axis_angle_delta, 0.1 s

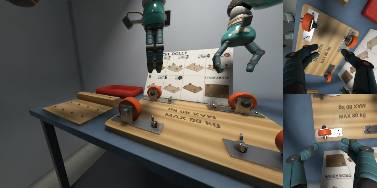R 576 -270 163, -32 11 -94, 35 94 -1, 60, tips 0 -39 145, 12 37 147, -12 38 147. L 498 12 169, 11 -4 -99, 99 3 11, 60, tips 0 39 146, 12 -38 146, -12 -38 147. Base. Camera 191 12 157, 96 12 -25, 13 -99 0

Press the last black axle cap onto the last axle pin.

right position: 0.0 0.0 0.0; gripper: 6.0; thumb: 0.0 0.0 0.1; index: 0.0 0.0 0.0; middle: 0.0 0.0 0.0
left position: 0.5 4.8 1.5; rotation: 0.19 0.19 -0.96 11.9; gripper: 6.0; thumb: 0.0 0.0 0.0; index: 0.0 0.0 0.0; middle: 0.0 0.0 0.0
base: 0.0 0.0 0.0
